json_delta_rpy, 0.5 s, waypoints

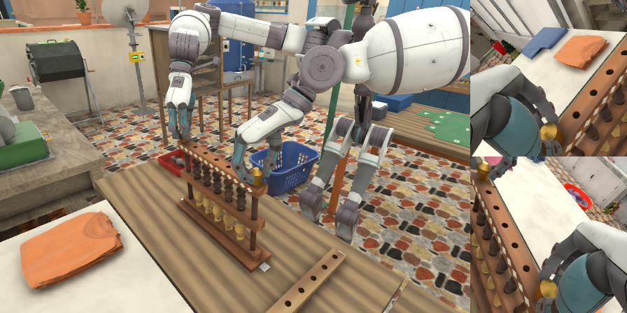R 788 -228 285, 0 0 -100, 85 53 0, 22, tips 20 36 153, 34 78 155, 9 78 154. L 818 72 285, 0 1 -100, -87 49 0, 21, tips 21 -36 153, 34 -78 155, 8 -78 154. Base. Camera 1247 396 623, -65 -59 -49, -67 74 0

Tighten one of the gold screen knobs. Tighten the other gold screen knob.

{"right": {"position": {"x": -1.1, "y": 1.4, "z": -0.1}, "rotation": {"roll": -0.2, "pitch": -0.3, "yaw": -35.4}, "grip": 0.06, "thumb": {"thumb_x": 5.9, "thumb_y": 29.5, "thumb_z": -10.0}, "index": {"index_x": -3.1, "index_y": -15.9, "index_z": -6.0}, "middle": {"middle_x": -1.2, "middle_y": -13.0, "middle_z": -5.0}}, "left": {"position": {"x": 0.0, "y": 0.1, "z": -1.0}, "rotation": {"roll": -0.4, "pitch": 0.3, "yaw": -36.0}, "grip": 0.06, "thumb": {"thumb_x": 3.0, "thumb_y": -27.7, "thumb_z": -8.9}, "index": {"index_x": -2.5, "index_y": 16.5, "index_z": -5.5}, "middle": {"middle_x": 0.1, "middle_y": 12.6, "middle_z": -4.7}}, "base": {"forward": -0.1, "left": 0.1, "turn_left": 0.0}}
